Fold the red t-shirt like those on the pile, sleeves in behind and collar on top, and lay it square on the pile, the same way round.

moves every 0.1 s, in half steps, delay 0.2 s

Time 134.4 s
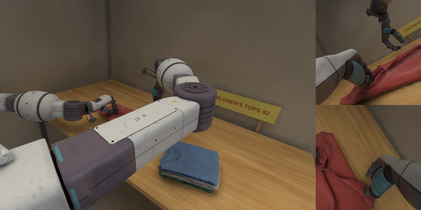C526 R508614467494588453510547588035t521530653i530585655m506585655e530552357 L448622470539573556463568436000t520452654i529437655m505439655e301600426

R500514502
R498512500
R500510500
R500508500
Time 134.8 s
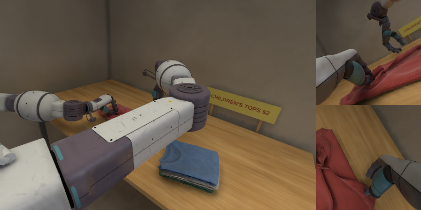C526 R508617467495587450508550586035t521530653i530585655m506585655e527554360 L448622470539573556463568436000t520452654i529437655m505439655e301600426

R500508500
R500508500
R500508500
R500508498
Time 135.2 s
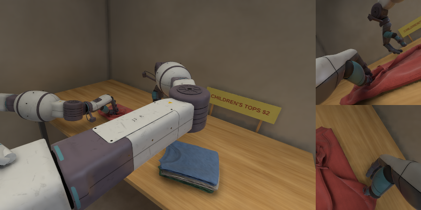C526 R508619467495587450508550586035t521530653i530585655m506585655e528555360 L448622470539573556463568436000t520453654i529437655m505439655e301600426

R500508498
R500506498
R500504500
R500504500
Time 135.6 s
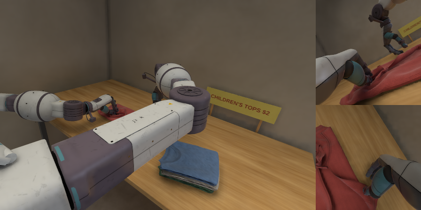C526 R508621467495587450508550586035t521530653i530585655m506585655e528556359 L448622470539573556463568436000t520453654i529438655m505439655e301600426

R500504498
hold
R500500500
hold
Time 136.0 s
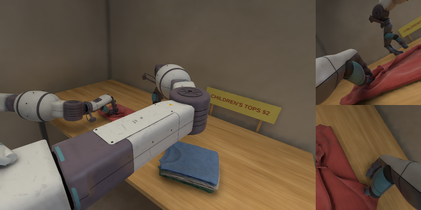C526 R508622467495587450508550586035t521530653i530585655m506585655e528556359 L448622470539573555463568436000t520453654i529438655m505440655e301600426

hold
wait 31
R501500494
R501500490
R502500484
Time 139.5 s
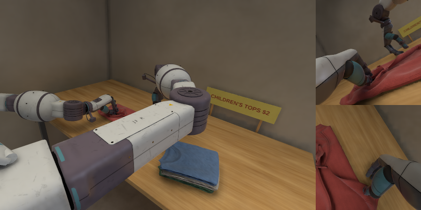C526 R508622467495587450508550586035t521530653i530585655m506585655e528556359 L448622470539573556463568436000t520453654i529438655m505440655e301600426

R504500480500502500500
R506500477500504500500
R504500476
R501500474500504500500e520490478
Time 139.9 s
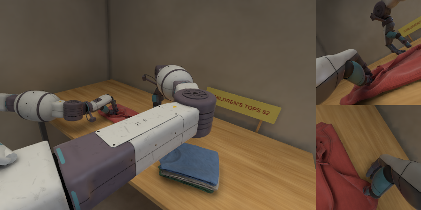C526 R509622463495587451509550586035t521530653i530585655m506585655e531556356 L448622470539573555463568436000t520453654i529438655m505440655e301600426

R501498474500506500500
R501494472504506500500
R499492472510506499500
R497490472516506498500 L502500500
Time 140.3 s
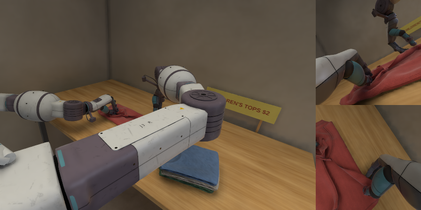C526 R509622457494587451512549586035t521530653i530585655m506585655e535555351 L448622470539573555463568436000t520453654i529438655m505440655e301600426

R497490474518508498500
R498490478520508498500
R496492482522506496500
R496494484520506496500
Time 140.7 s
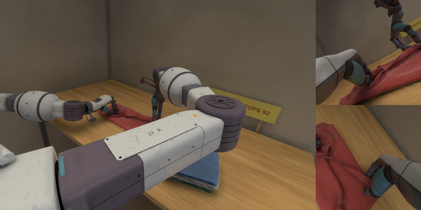C526 R509620452493593463518538591035t521530653i530585655m506585655e543554341 L449622470539573555463568436000t520453654i529438655m505440655e301600426

R497496488516506498500e519492466 Lt505467486
R497498492510502499500e510492481
Re503498494
hold
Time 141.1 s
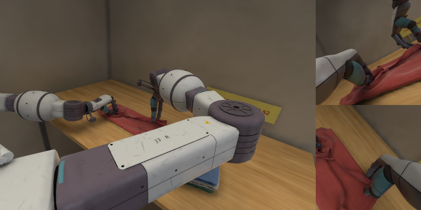C526 R508619450495597476523525594035t521530653i530585655m506585655e548553332 L449621470539573556463568436000t520453654i529438655m505440655e301600426

hold
hold
R500500504t500501500i500497500m500498500
R501502508t500504500i500494500m500495500
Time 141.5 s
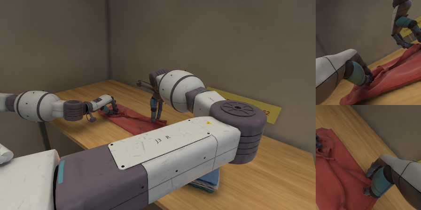C526 R508619450495597476522524594035t521530653i530585655m506585655e549553331 L449622470539573555463568436000t520453654i529438655m505440655e301600426

R501502508i500494500
R501502508t500504500i500494500m500495500
R503502508t500504500i500494500m500495500
R503502506i500494500m500495500
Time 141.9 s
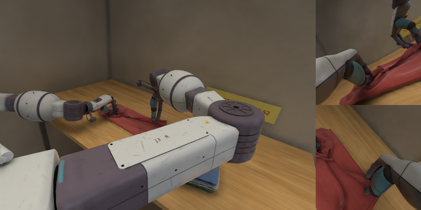C526 R508619451495597476522524594026t521534653i530579655m506581655e548553332 L449622470539573555463568436000t520453654i529438655m505440655e301600426

R503502506t500504500i500493500m500495500
R501500506t500504500i500493500m500495500
R501500506t500504500i500493499m500495500
R500502504t500504500i500493499m500495500
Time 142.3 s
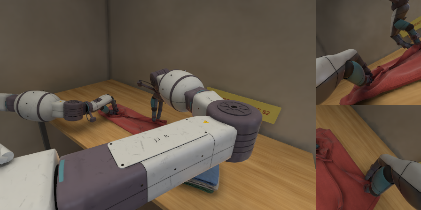C526 R508620452495597476522524594015t522538653i530571655m506575655e548553333 L449622470539573556463568436000t520453654i529438655m505440655e301600426

R502502504t500504500i500494500m500495500
R502502504t500504500i500495500m500495500
Rt500504500i500496499m500494500
Rt499505500m500494500
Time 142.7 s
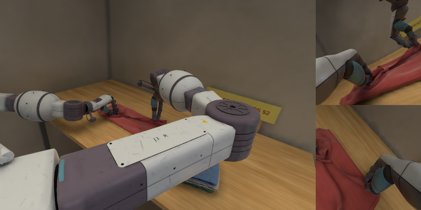C526 R509620453495597476522524594003t522543653i530564655m506568655e547554334 L449622470539573556463568436000t520453654i529438655m505440655e301600426

Rt500505500m500494500
Rt500506500
Rt500507499
Rt500508499
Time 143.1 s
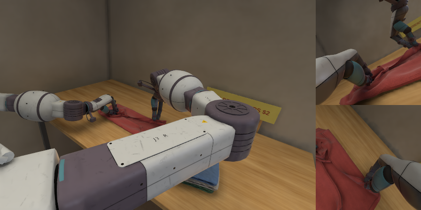C526 R509620453495597476522524594000t521546654i530563655m506562655e547554334 L448622470539573556463568436000t520453654i529438655m505440655e301600426

Rt501509497i499496498m500497498
Rt502519493i499488495m500494496
Rt503527489i499483493m501490494
Rt504529488i499481492m501490494
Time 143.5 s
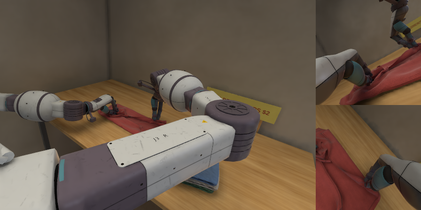C526 R509620453495597476522524594000t521549654i530562654m506562655e547554334 L448622470539573556463568436000t520453654i529438655m505440655e301600426

R500498500502502500500
R498496498506504499500i494484492
R497494494510506499500i500481491
R499494490514506497500
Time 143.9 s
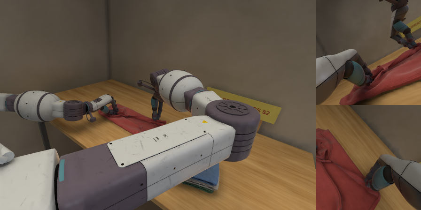C526 R509620454495597478523523595000t519552653i528562655m506561655e547554334 L448622470539573555463568436000t520453654i529438655m505440655e301600426

R499494490518508494500
R497496490521510494500m501490495
R495496488523510494500
R492496485523510494500e517502466
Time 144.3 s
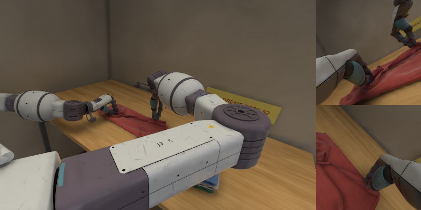C526 R508618452497599489529511595000t519552653i528562654m506561654e550554329 L449622470539573555463568436000t520453654i529438655m505440655e301600426

R492498483525512491500e515502468
R492498483527512489500
R492502483529512489500
R490506483529512489500
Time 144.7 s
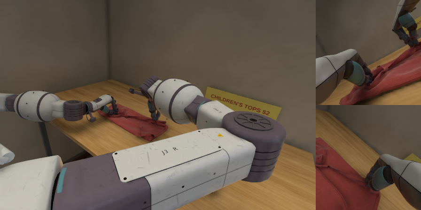C526 R507618450503600508537491592000t519552653i528562654m506561655e553555322 L448622470539573555463568436000t520453654i529438655m505440655e301600426

R490508483529512487500
R488508483527512485500e503526494
R488512483525512485500e500526500
R488514485525512485500e498530504
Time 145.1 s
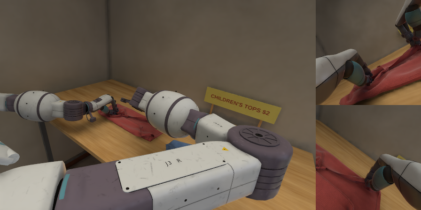C526 R506618447514595528543468585000t519552653i528562654m506561655e555560317 L449622470539573555463568436000t520453654i529438655m505440655e301600426

R491514487523510488500
R493514487519510488500
R493512489515508488500
R493512493513506491500
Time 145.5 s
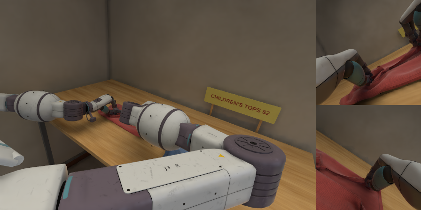C526 R504620445525587543545450574000t518552653i528562654m506561655e555566317 L448622470539573555463568436000t520453654i529438655m505440655e301600426

R495510494509504493500
hold
hold
hold
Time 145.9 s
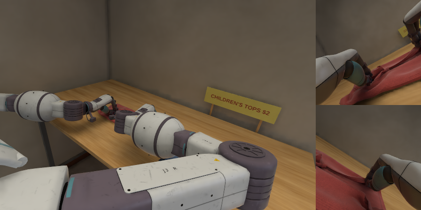C526 R503621443532581549545441567000t518552653i528562654m506561655e554572318 L448622470539573555463568436000t520453654i529438655m505440655e301600426

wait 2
R500500500t506526489i501482492m501491494 Lt505468487i499519491m501508495
Rt505512495i501493497m500502499 Lt503482493i500507497m501498498
Rt504489500i502514501m499520502 Lt502507498i500486501m501484500
Rt504476501i502524500m500524500 Lt502519499i500472500m500472501
Ri501526500m500518499 Lt502525500i499473499m500475501
Rt500482501i501518500m500513499 Lm500484500
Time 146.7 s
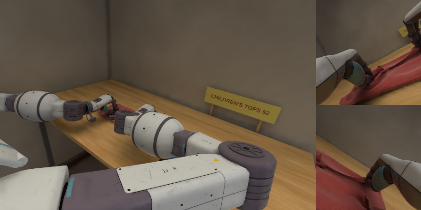C526 R503621443532581549545441568000t518552652i529564654m506567655e554572319 L449622470539573556463568436000t520452653i530435655m506435653e301600426

Rm500507499 Lt499517501i499494500
Rt500496500m500505500 Lt499516501m500498500
Lt499517501
Lt499517501
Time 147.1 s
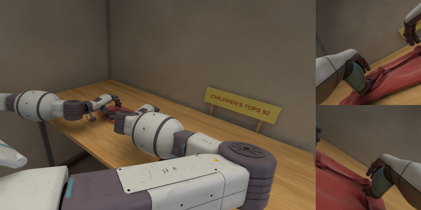C526 R503621443532581549545441567042t521527653i530590655m506589655e554572319 L449621470539573556463568437037t522467652i530409654m506409654e301600426

Rt500498500 Lt499518502
R500500504 L500508502t499518502
R503498506 L502506504t499518502
R505496506 L502506504t499518502
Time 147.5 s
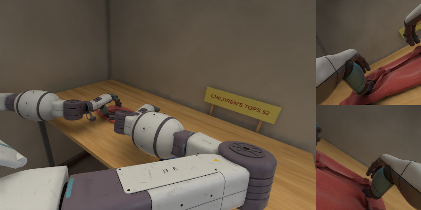C526 R503621443532581549545441567044t521526653i530591655m506591655e554572319 L449620470540573556463568437041t522470651i530409655m506409654e301600426

R505496506 L502506504t498518502
R503498506 L503508506
R503498506t500501500 L503508506
R503496506e500492502 L503508506
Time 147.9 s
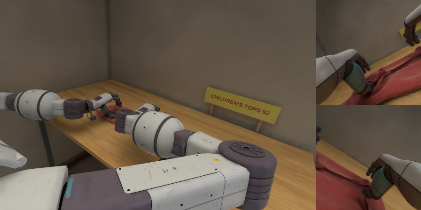C526 R504620444532581549545441568046t521525653i530591655m506591655e554571319 L449619470539573556463568437045t522475653i530409655m506409654e301599427

R503496506e500490502 L503508506
R503498506 L501508508t499512501
R505498506 L503508508t499511501
R505498506 L503506508t499509501
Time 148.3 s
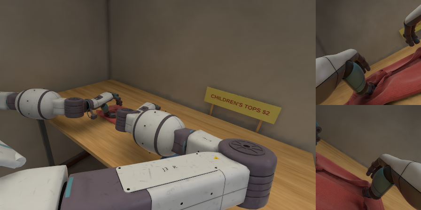C526 R504619445532581549545441567045t521525653i530591655m506591655e554570319 L449618471539573555463568436049t521478654i530409655m506409654e302599427

R505498506 L503506508t498507500
R503498506 L503506508t499505500
R503496506 L503506508t499503500
R503496506 L503504508t499501500
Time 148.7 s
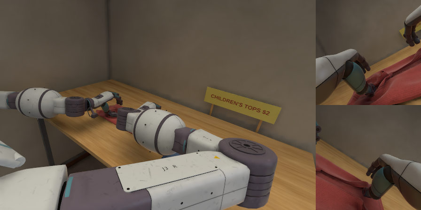C526 R505619446532581549545441568045t521526653i530591655m506591655e554570319 L450618472539574555463568436052t521482654i530409655m506409654e302599428

R503496506 L503502506t499500500
R500492500 L500498500t499499499
R497488494 L495492494t499498499e496490500
R493482489 L493484489t499497499
